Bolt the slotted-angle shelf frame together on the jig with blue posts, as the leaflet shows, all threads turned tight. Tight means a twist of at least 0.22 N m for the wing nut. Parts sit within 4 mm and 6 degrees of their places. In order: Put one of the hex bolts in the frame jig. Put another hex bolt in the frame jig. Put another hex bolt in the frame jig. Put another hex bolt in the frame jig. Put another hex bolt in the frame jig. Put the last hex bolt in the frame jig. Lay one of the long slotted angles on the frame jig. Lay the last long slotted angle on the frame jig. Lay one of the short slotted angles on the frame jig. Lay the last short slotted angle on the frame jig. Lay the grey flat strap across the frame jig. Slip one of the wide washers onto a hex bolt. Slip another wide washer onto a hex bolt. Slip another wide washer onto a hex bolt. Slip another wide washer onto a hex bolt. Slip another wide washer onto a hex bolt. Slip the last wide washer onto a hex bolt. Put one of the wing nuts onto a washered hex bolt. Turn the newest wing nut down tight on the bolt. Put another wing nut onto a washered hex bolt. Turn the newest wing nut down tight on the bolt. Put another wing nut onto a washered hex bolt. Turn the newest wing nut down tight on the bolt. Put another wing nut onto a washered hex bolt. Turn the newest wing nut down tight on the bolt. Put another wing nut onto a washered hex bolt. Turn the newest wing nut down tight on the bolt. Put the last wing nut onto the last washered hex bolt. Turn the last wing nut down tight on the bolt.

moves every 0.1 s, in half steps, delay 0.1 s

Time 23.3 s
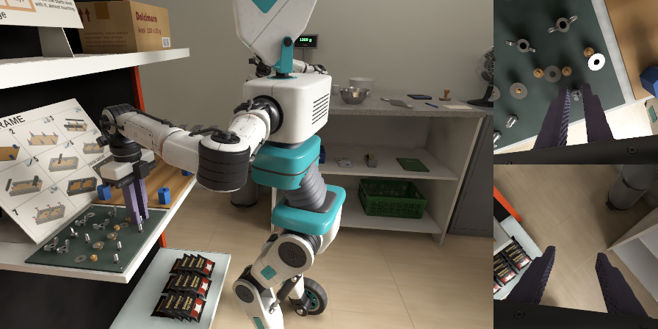C524 R506578607474589537583500556058e586542615 L430607404500600500537500593008e490547360

hold
L500498500
L500484500
L501470503
L504470515
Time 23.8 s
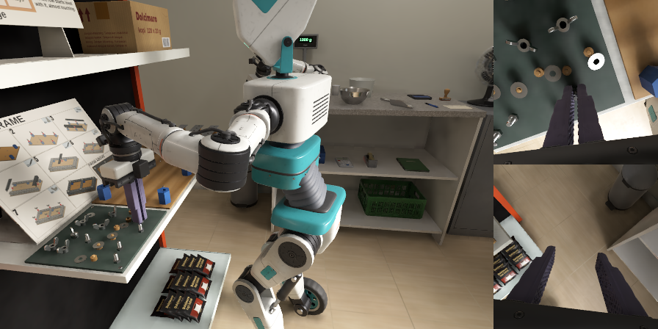C524 R506578607475589537583500556058e586542615 L430606404500600500537500593006e490547360

L506478534
L510476561
L515472583501502498500
L518478596501504498500
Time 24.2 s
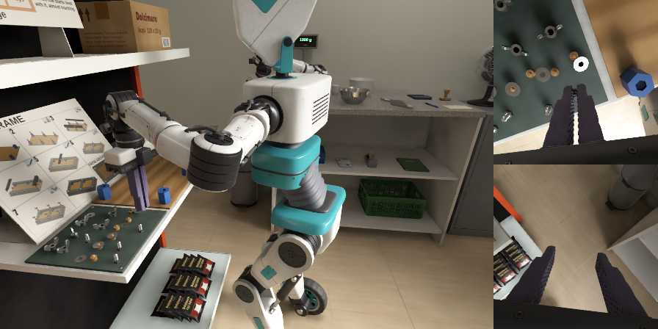C524 R506578607475589537583500556058e586542615 L431600412500600500537500593006e485547361

L519486601
L520494604500502500500
L520498604501504498500
L519500603
